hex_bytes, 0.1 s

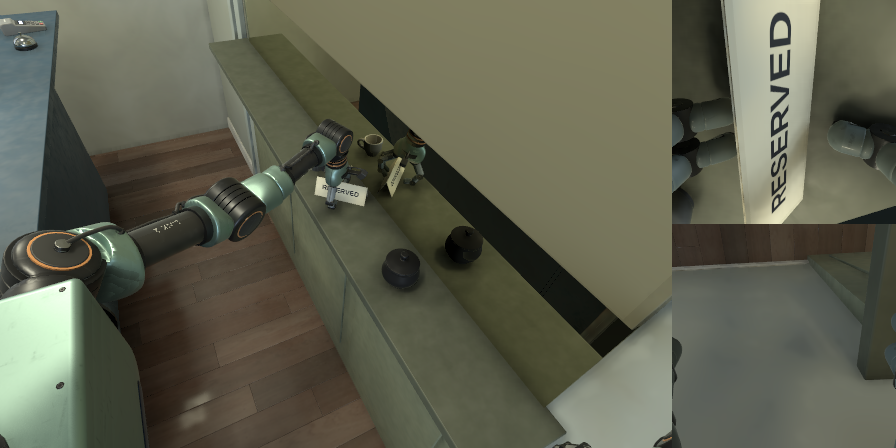R 397 665 97, 0 100 0, -43 0 90, 126, tips 0 -75 146, 12 74 147, -12 74 147. L 30 734 841, 8 97 23, -32 24 -91, 50, tips 0 34 131, 12 -33 132, -12 -33 132. Camera 1865, 2 71 70, 100 -3 0

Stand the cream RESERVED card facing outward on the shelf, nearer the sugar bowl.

8008008008008008000008008008008008008008008008007FF8807FD7877FA8049AA800800800800800800800800800
